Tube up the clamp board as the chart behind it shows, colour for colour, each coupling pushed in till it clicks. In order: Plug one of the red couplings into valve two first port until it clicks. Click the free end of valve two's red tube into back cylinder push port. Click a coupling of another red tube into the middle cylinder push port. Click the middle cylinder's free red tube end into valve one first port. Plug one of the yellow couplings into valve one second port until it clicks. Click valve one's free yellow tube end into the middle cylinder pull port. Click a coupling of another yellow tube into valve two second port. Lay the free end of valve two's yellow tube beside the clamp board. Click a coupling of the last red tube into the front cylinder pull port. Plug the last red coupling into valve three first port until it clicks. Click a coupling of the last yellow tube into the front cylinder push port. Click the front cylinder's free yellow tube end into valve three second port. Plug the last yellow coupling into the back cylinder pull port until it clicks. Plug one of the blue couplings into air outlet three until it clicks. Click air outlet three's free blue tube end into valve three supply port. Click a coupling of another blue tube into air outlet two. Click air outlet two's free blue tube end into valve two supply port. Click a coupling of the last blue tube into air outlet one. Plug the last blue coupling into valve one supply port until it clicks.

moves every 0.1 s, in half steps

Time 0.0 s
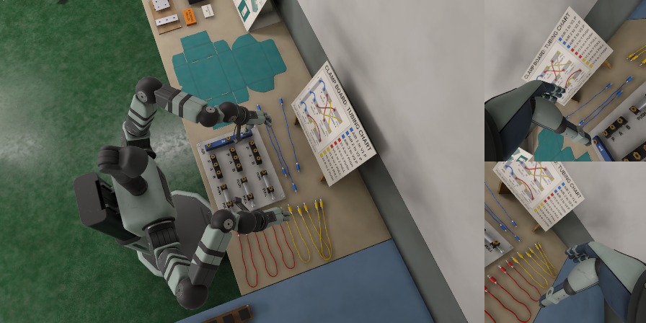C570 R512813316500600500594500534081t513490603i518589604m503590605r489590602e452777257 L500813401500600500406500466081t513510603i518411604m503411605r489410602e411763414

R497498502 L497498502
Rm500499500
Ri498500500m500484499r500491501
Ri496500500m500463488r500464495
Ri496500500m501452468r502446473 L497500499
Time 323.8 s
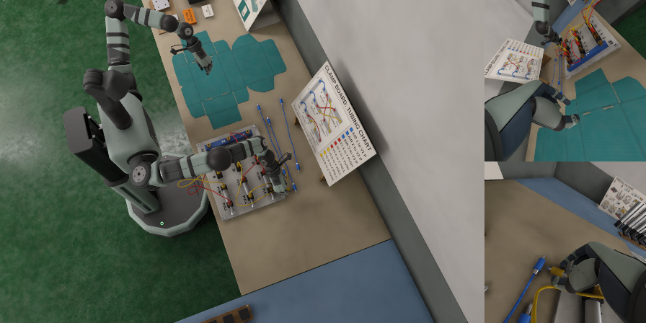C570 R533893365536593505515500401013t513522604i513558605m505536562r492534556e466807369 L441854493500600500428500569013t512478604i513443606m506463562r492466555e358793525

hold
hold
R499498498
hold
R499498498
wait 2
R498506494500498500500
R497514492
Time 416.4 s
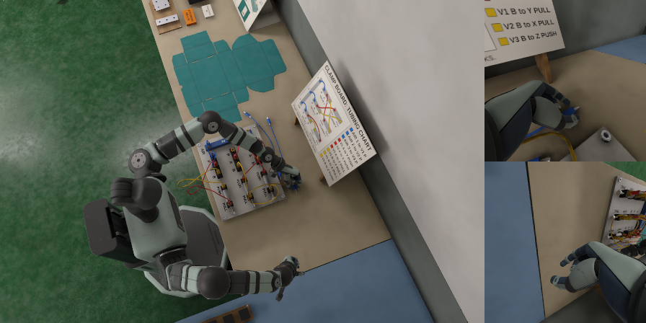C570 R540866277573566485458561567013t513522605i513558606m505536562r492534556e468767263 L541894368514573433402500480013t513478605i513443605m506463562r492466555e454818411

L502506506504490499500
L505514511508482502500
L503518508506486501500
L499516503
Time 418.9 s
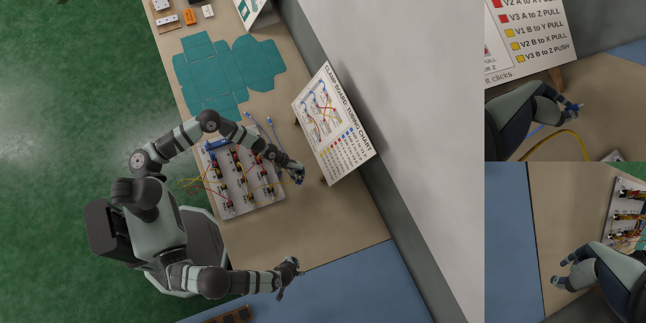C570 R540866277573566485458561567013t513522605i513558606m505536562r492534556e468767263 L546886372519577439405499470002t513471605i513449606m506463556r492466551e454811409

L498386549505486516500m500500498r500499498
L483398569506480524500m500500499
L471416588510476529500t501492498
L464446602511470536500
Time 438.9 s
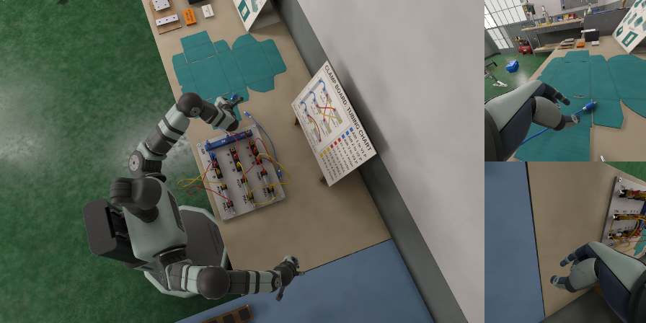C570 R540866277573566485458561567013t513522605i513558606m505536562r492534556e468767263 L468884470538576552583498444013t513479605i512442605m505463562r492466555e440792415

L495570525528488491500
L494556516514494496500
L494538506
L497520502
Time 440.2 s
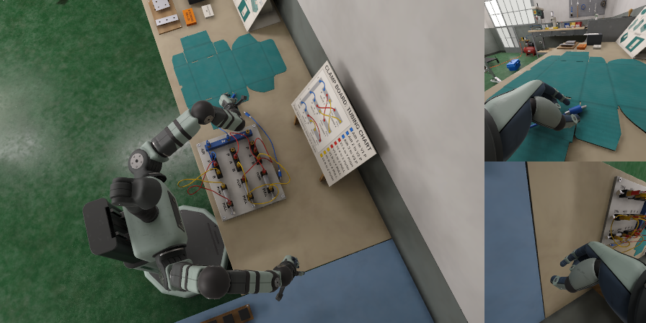C570 R540866277573566485458561567013t513522605i513558606m505536562r492534556e468767263 L471895482536571561586500449013t513479605i512442605m505463562r492466555e448810417

L503516512
L498510501
hold
L499502498t499500499
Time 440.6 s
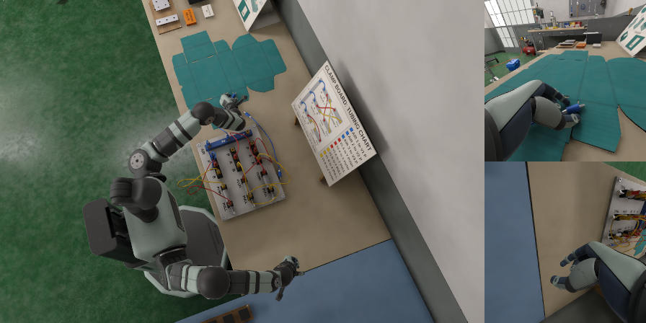C570 R540866277573566485458561567013t513522605i513558606m505536562r492534556e468767263 L472897483536571561586500449013t514479605i512442605m505463562r492466555e449812417

hold
Lt498499499
Lt499495500i500504500
L500504500t499496500i500505500
Lt499496500
Lt499496500i501506500
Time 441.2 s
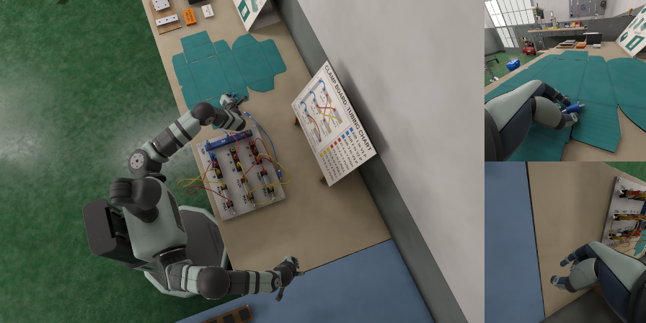C570 R540866277573566485458561567013t513522605i513558606m505536562r492534556e468767263 L472897484536571561586500449009t513475604i512445606m505463562r492466555e449813417

Lt499496500i501506500
L499504498t499496500i501506500
L497504499t499495500i501506500
Lt499499499i500503499
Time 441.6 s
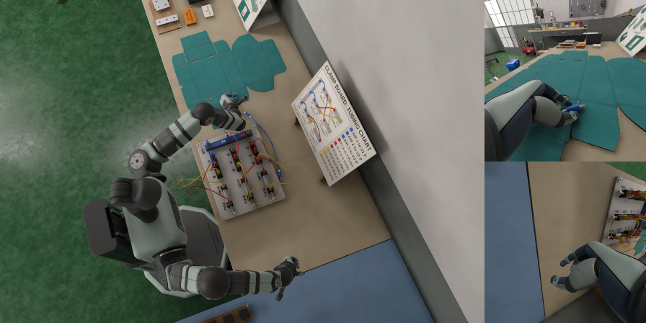C570 R540866277573566485458561567013t513522605i513558606m505536562r492534556e468767263 L472897483536571561586500449005t514473605i513449606m505463562r492466555e449813417

Lt499494498i501507497m500500499r500500499
Lt499489496i501512495m500500497r500500497
Lt500486495i502513495
Lm500500497
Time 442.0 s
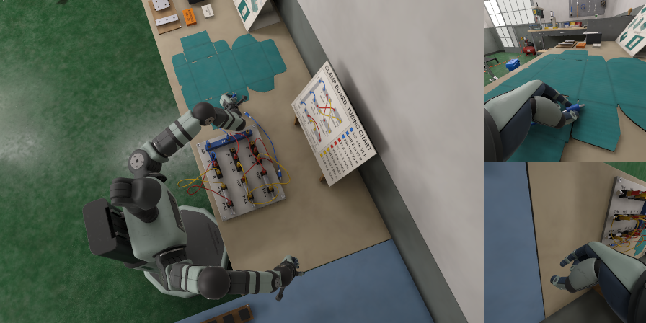C570 R540866277573566485458561567013t513522605i513558606m505536562r492534556e468767263 L472897483536571561586500449003t514473604i513451605m505463560r492466553e449813417

Lm500500497r500500498
L497490499r500500498
L497466499m500500497r500500498
L498438489495494496500t499489497i501510497r500500498
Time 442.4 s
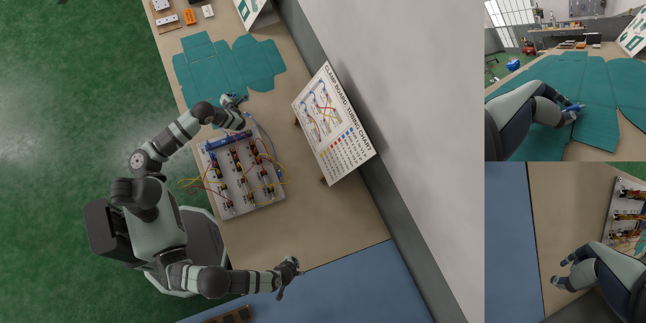C570 R540866277573566485458561567013t513522605i513558606m505536562r492534556e468767263 L472894484536571560586500448003t514472604i514451605m505463557r492466551e448810417

L499416469487488492500t500493498i501506498m500500497r500500498
L500404452477478486500t500495499i500505499r500499498
L499402443466466481500t501494499i501506498
L498414442460460479500
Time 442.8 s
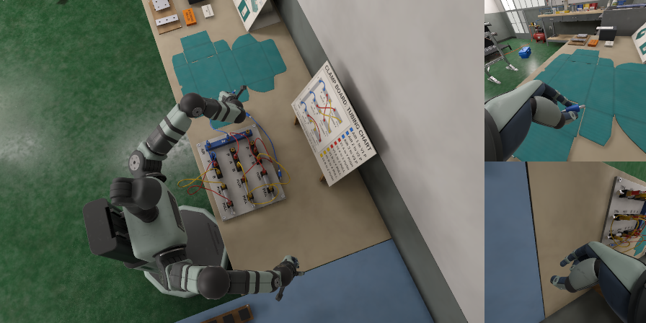C570 R540866277573566485458561567013t513522605i513558606m505536562r492534556e468767263 L472875474534577554592484464004t513473604i513450606m506463554r492465549e439792416

L500428445456458476500t501492498i501508497r500499500
L501448447453458476500t502491497i501509497m500499499r499499499e468470502
L500462445451458477500t502489497i501510497e476476499
L497472444451460480500t502488496i502511496e478488507
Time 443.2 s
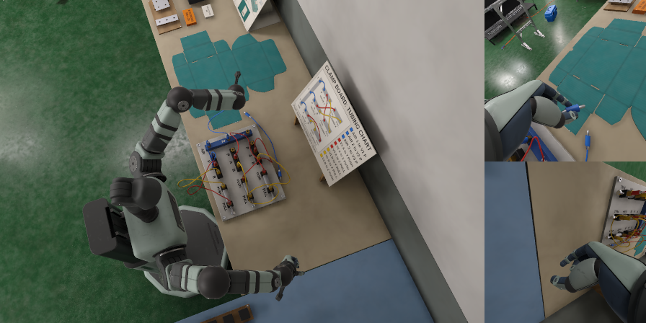C570 R540866277573566485458561567013t513522605i513558606m505536562r492534556e468767263 L472864463534585539593463498003t513472604i513451605m506463554r491464548e431783417

L497482444450462482500t502487496i502512496m500500499e475500521
L497490444447462482500e473504527
L497496444446466483500r500499499e468508531
L497498440445468486500
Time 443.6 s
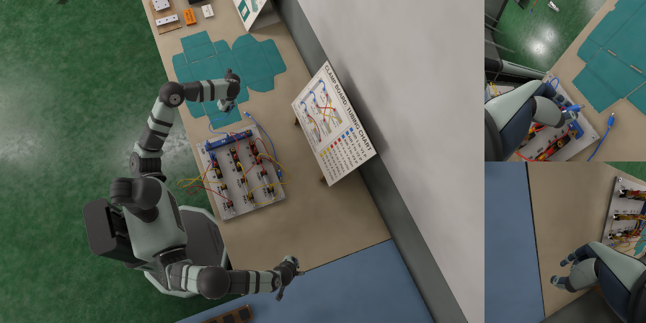C570 R540866277573566485458561567013t513522605i513558606m505536562r492534556e468767263 L472861449540591511580459544003t513472604i513451605m506462553r491464547e423783422

L495498434442470485500
L496502424441474486500
L496504414439478487500
L497510404442484488500
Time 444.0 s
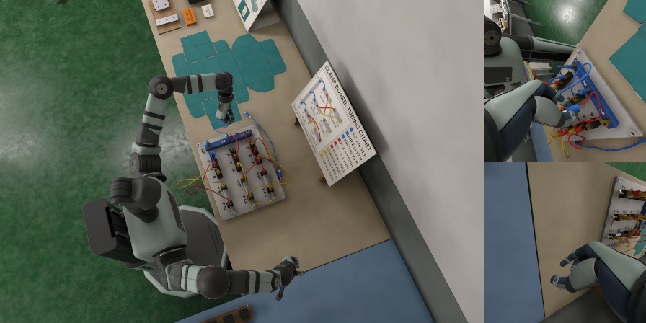C570 R540866277573566485458561567013t513522605i513558606m505536562r492534556e468767263 L472861432550585481565478573003t513472604i513451605m506462553r491463547e410793435

L497520392449490491500t501487496i503514495
L496534407461494492500
L498550432474498493500
L499558458485500495500
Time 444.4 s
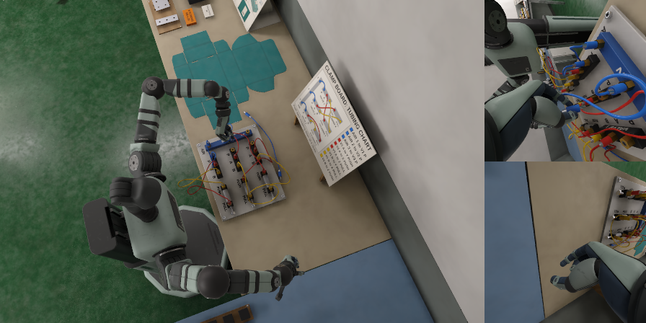C570 R540866277573566485458561567013t513522605i513558606m505536562r492534556e468768263 L472867412556572460561498579003t513472605i516451606m506462553r491463547e399811445

L499552479
L497534492t501488497i499512496
L496514498500500500500t501492498i499508498
L497502499t501493498i499507498m500500501r500501501
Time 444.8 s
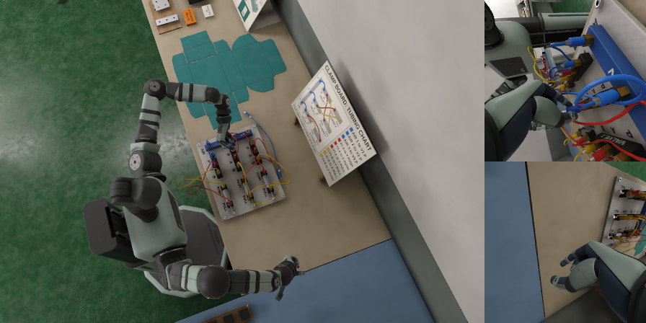C570 R540866277573566485458561567013t513522605i513558606m505536562r492534556e468768263 L472875410556571457561500579003t512472605i513451606m506462553r491463547e399815445

Lm500500502r501501502
Lt501492498i501508497
hold
L499498498
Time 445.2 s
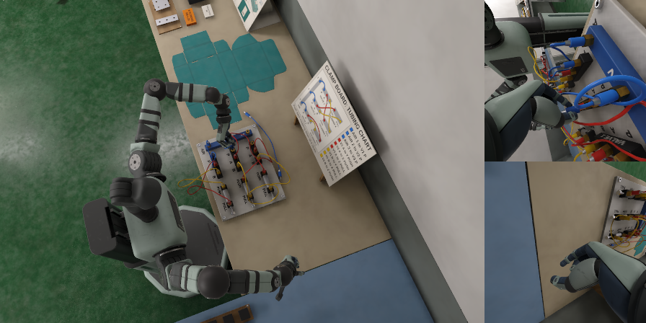C570 R540866277573566485458561567013t513522605i513558606m505536562r492534556e468768263 L472875410556571457561500579004t511473605i513451606m506462554r492464548e399815445

L501498497
hold
hold
L499498498500502500500
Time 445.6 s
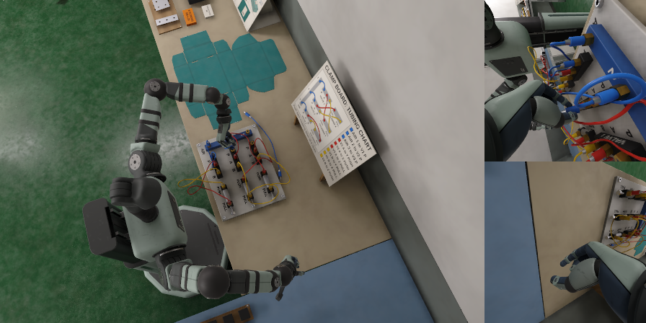C570 R540866277573566485458561567013t513522605i513558606m505536562r492534556e468768263 L472875410556571457561500579004t511473605i513451606m506462555r492464548e399815445

L498498501497512502500
L499498503492524505500
L501498502493526507500
L501498502494522506500
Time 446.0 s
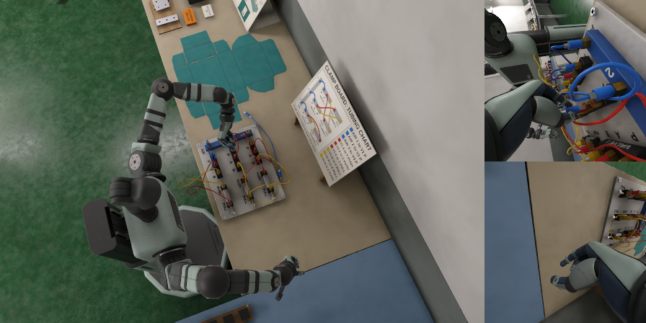C570 R540866277573566485458561567013t513522605i513558606m505536562r492534556e468768263 L472875410547571447571505570004t511473605i513451606m506462555r492464548e409811443

L498498501493518504500
L498498501493518504500
L498500501495518503500
L501500502495518503500
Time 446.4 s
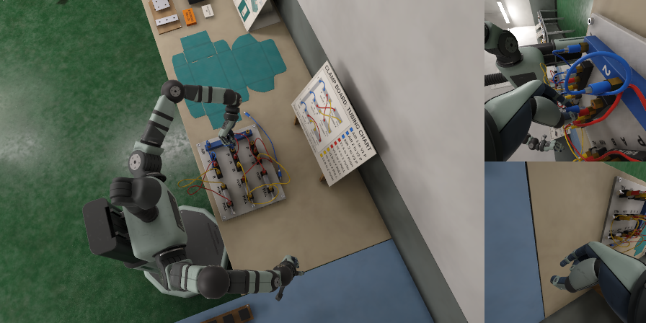C570 R540866277573566485458561567013t513522605i513558606m505536562r492534556e468767263 L472875410538570439579510560004t511473605i513451606m506462555r492464548e420806438

L501498502494518506500
L500498500494518506500
L500498500495518503500
L500500500495518503500
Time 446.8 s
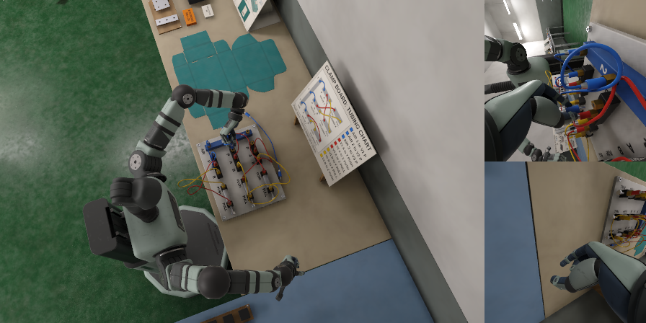C570 R540866277573566485458561567013t513522605i513558606m505536562r492534556e468767263 L472875411526568432586516548004t511473605i513451606m506462555r492464548e431804431

L498500501
hold
L497498499
hold
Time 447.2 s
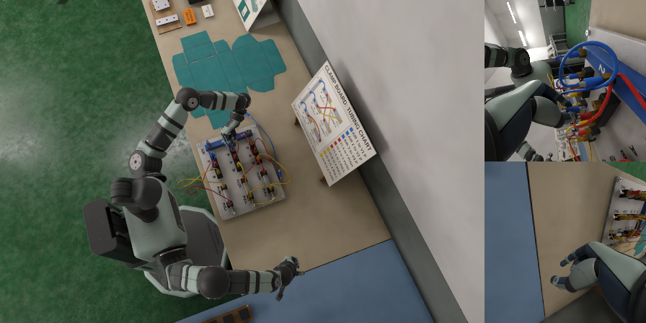C570 R540866277573566485458561567013t513522605i513558606m505536562r492534556e468767263 L472875411521567429589518543004t511473605i513451606m506462555r492464548e434804428

L499500498
L499506498
L497514499
L497516499499500498500
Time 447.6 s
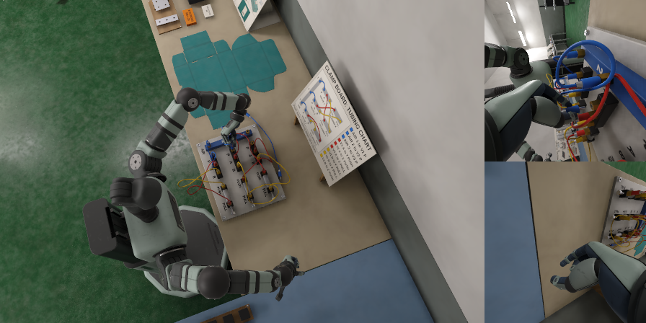C570 R540866277573566485458561567013t513522605i513558606m505536562r492534556e468767263 L472877411521567429589518543004t511473605i513451606m506462555r492464548e435805428

L497512499
L497510499
L499508498
L499506498
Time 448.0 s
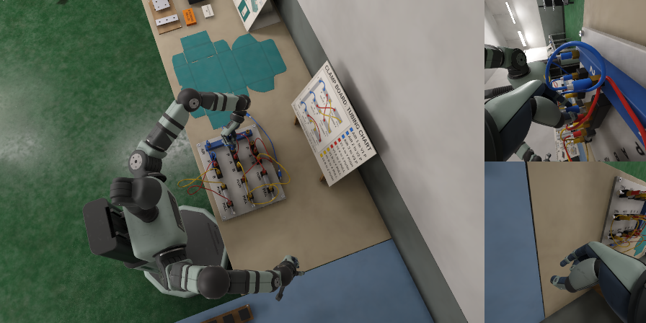C570 R540866277573566485458561567013t513522605i513558606m505536562r492534556e468767263 L472879411521567428589517543004t511473605i513451606m506462555r492464548e435807429

L497506499
hold
hold
L499500498t503491497i502509497
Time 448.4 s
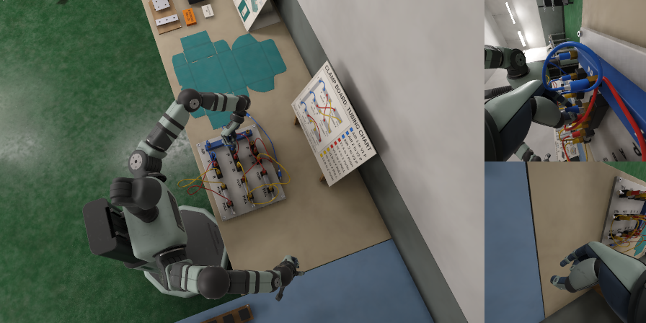C570 R540866277573566485458561567013t513522605i513558606m505536562r492534556e468767263 L472880411521567428589517543004t510473605i513451606m506462555r492464549e435807429

Lt503489497i502511497
Lt503486496i502513496m500500499r499500499
L497502499502492499500t504481493i503519492
L496504501502482499500t504479492i504521490
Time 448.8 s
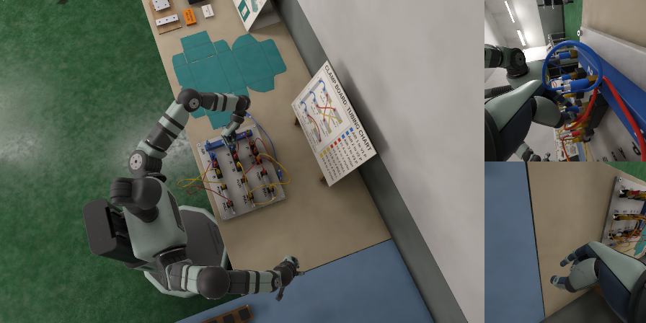C570 R540866277573566485458561567013t513522605i513558606m505536562r492534556e468767263 L472880411523567429588517545002t510472604i513451606m506462554r491464548e434808430

L496506501500476500500m500500499
L496508501500476500500i504521491
L494510499501476502500r500499499
L496508501501478502500
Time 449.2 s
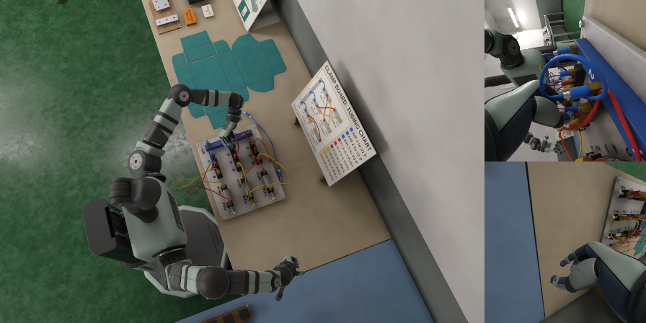C570 R540866277573566485458561567013t513522605i513558606m505536562r492534556e468768263 L472881411535567434579517559002t509471604i513451606m506462553r491464547e424812437

L497506499500486500500
hold
hold
L499502498t505481493i504521491
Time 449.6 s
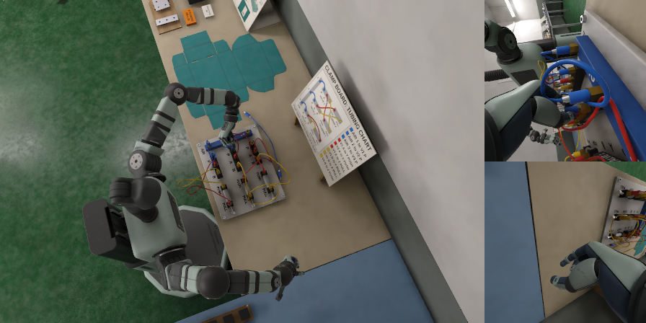C570 R540866277573566485458561567013t513522605i513558606m505536562r492534556e468768263 L472881411539567436575517564002t509471604i513451606m506462553r491463547e420814440

L497500499502500499500t505487496i503515494m500500502r501501502
L496492498512500490500t504499499i501502498m500503504r500501504
L495484496529500479500t503507500i499493499m500501508r500502507
L494472494549500466500t502508500i499492499r500501506
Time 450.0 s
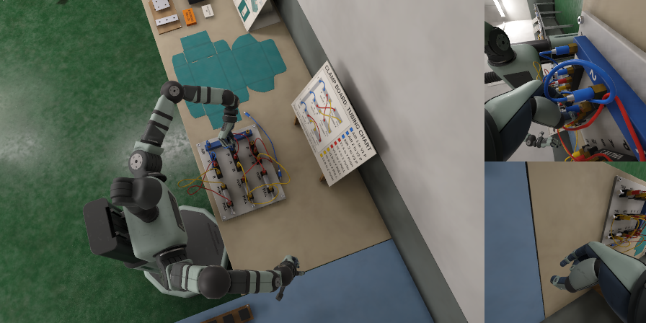C570 R541866277573567485458561567013t513522605i513558606m505536562r492534556e468768263 L472881411542569441576509564003t512472604i514450606m506464556r491464549e415812441

L493462490563500457500t501508501i499492500r500501505
L495464489566500455500t500504500
L497474492563500457500t500501500i500499500m499500502
L499486496546500468500t500499500
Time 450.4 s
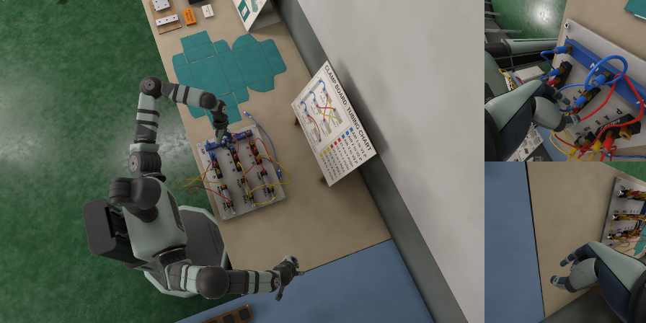C570 R540866277573566485458561567013t513522605i513558606m505536562r492534556e468767263 L472874410565571474570457557014t513479605i513442605m506463561r491466555e397808444

L502492499527500480500m500500501
L500496500513502491500
L499498498
hold
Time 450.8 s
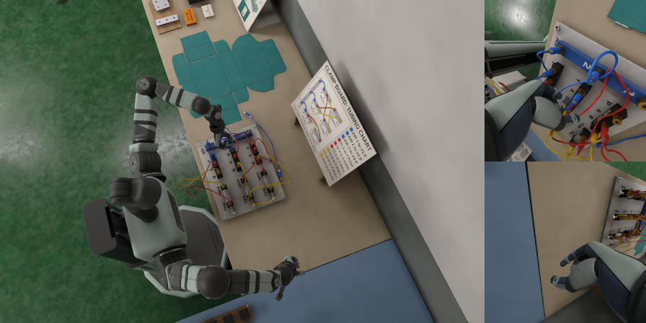C570 R540866277573566485458561567013t513522605i513558606m505536562r492534556e468768263 L472872411574566486564438546013t513479605i513442605m505464562r491466555e394808444

hold
hold
L501502502
L505506504
L504508502
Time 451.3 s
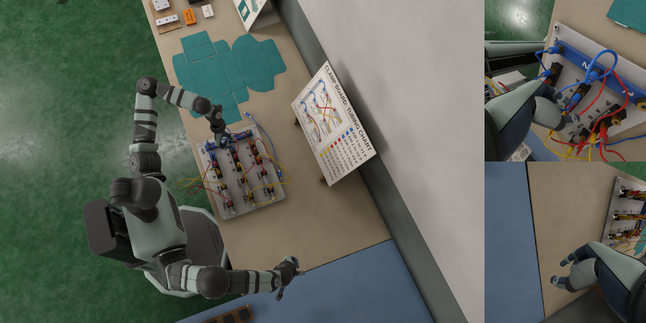C570 R540866277573566485458561567013t513522605i513558606m505536562r492534556e468768263 L473873411574566486564439546013t513478605i513442605m506464562r491466555e395808444

L500508500
L496510498
L494512494i499500501
L495514496
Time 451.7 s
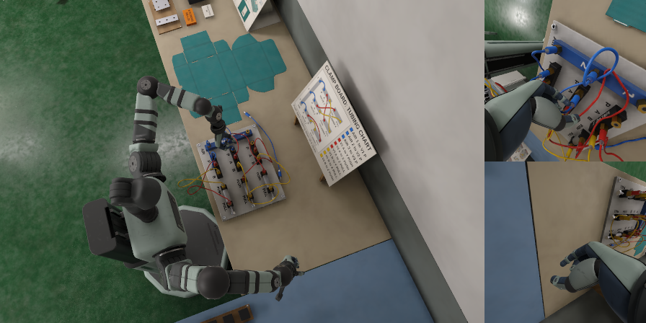C570 R540866277573566485458561567013t513522605i513558606m505536562r492534556e468768263 L473875411574566486564439546011t513478605i513447604m506464562r491466555e395808444

L496516498
L496516498i499492502
L497518499i499489503
L498518501i498485503
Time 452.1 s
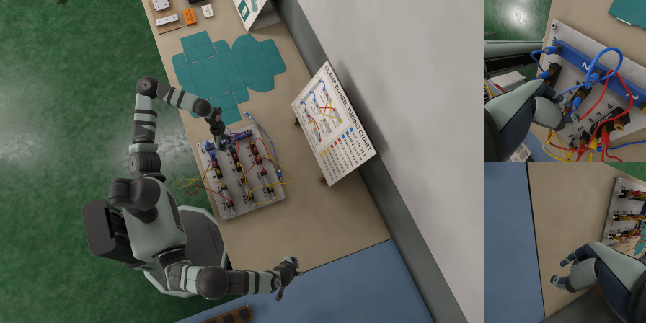C570 R540866277573566485458561567013t513522605i513558606m505536562r492534556e469768263 L472876410574566486564438546007t513478605i514454603m506464562r491466555e395809444

L498518501501498502500i498482504
L499518503i498479504
L501520504i497476504
L501522504i497473504
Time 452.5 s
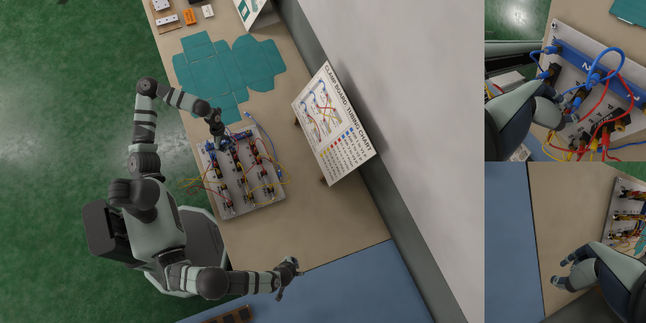C570 R540866277573566486458561567013t513522605i513558606m505536562r492534556e469768264 L472877410574565486563438546006t513478605i514455602m506464562r491466555e395809444

L501524504i497470504
L501526504i497467504
L502526506i497465503
L503526505i497462503
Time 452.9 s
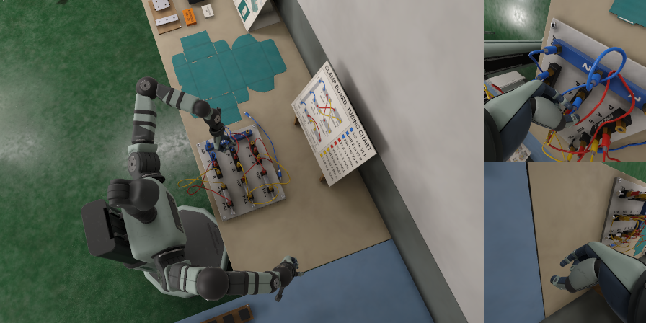C570 R540866276573566486458561567013t513522605i513558606m505536562r492534556e469768264 L472877410574565486563438546008t513478605i514452603m506464562r491466555e395810444

L505526504i497463501
Li497461501
Li497460500
Li498459500
Li498459499
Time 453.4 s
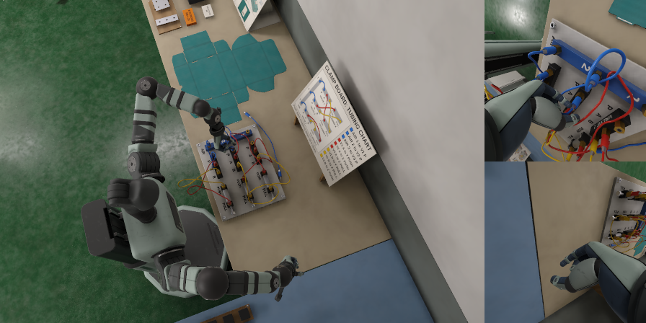C570 R540866277573566486458561567013t513522605i513558606m505536562r492534556e469768264 L472877410575565486563438546009t513478605i514451603m506464563r491466555e395809444

L501522504
L492498513
L483470521500500500500
L494438520503510491500i500476497
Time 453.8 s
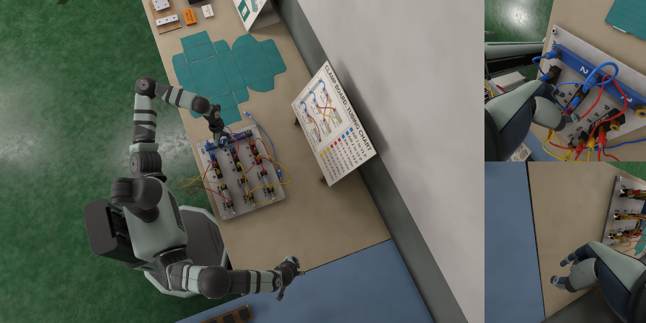C570 R541866277573567485457561567013t513522605i513558606m505536562r492534556e469768263 L471873413575565486563437546027t513478605i511415604m506463563r491466555e392810444

L510416512506522484500i501497500
L532414498511536476500i500506502
L554422488514548470500i500514503
L563442487517552467500i500524502
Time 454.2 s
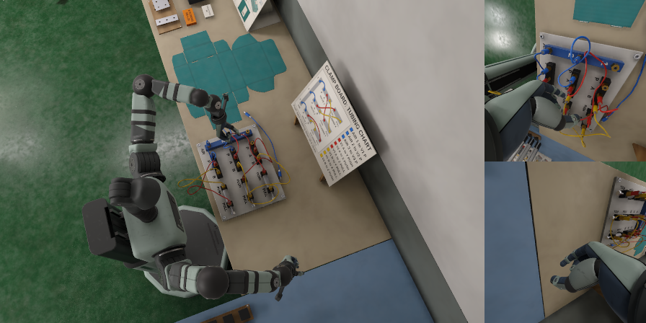C570 R540865277573566485458562567013t513522605i513558606m505536562r492534556e468767263 L478857413579554471561425525025t513478605i512419606m506463563r491466555e393803442

L559466488519552466500i501523500
L554480488518552465500i501517499
L548488490518552465500
L544492490520552465500
